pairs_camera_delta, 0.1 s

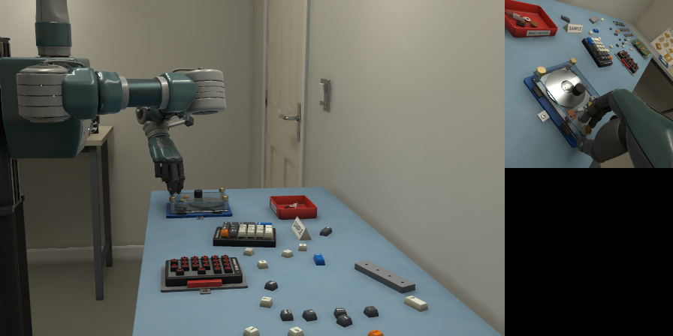R -214 53 1464, -1 98 19, 49 17 -85, 21, tips 15 29 124, 24 64 125, 6 65 126, -10 40 66, -21 39 59. Base. Camera 1246, 1 -98 -20

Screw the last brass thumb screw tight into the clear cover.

position x=-1 y=+0 z=-1 rotation rx=+0.3 ry=-25.0 rz=-5.0 thumb thumb_x=+0 thumb_y=+0 thumb_z=+0 index index_x=+0 index_y=+0 index_z=+0 middle middle_x=+0 middle_y=+0 middle_z=+0 ring ring_x=+0 ring_y=+0 ring_z=+0 little little_x=+0 little_y=+0 little_z=+0 | base forward=+0 left=+0 turn_left=+0.0
